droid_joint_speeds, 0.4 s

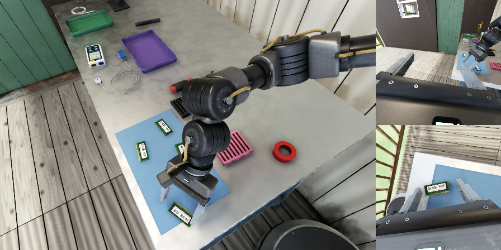R joints 61 22 -63 79 -68 -22 -112, 618 -75 42, 25 43 -87, 87 -49 1, 83. L joints 11 60 -35 134 4 -23 -142, 511 231 232, 83 -55 -7, -55 -79 -26, 110. Torso joints 785. Camera 563 71 581, 9 -59 -80, -99 -12 -3

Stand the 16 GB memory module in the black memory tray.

[-0.03, 0.00, -0.01, 0.03, 0.02, -0.03, 0.01, 0.25, 0.00, 0.00, 0.00, 0.00, 0.00, 0.00, 0.00, 0.00, 0.000]
